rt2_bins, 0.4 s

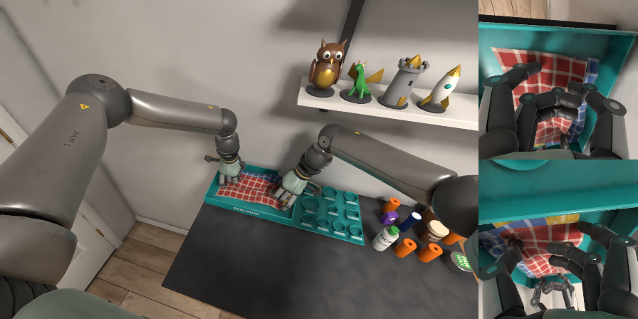R 608 31 29, -7 38 -92, -100 -3 7, 36, tips 0 -62 145, 23 35 146, 0 -8 133, -23 -9 132. L 640 215 31, 21 0 -98, 98 -1 21, 0, tips 0 22 137, 23 -32 146, 0 20 110, -23 20 110. Base. Camera 135 26 651, 69 22 -69, 31 -95 0

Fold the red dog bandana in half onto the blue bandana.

0 127 127 139 131 111 121 180 128 128 128 128 126 128 128 128 128 128 128 128 128 128 138 128 128 128 255 128 128 128 128 128 128 128 128 128 128 128 128 128 128 128
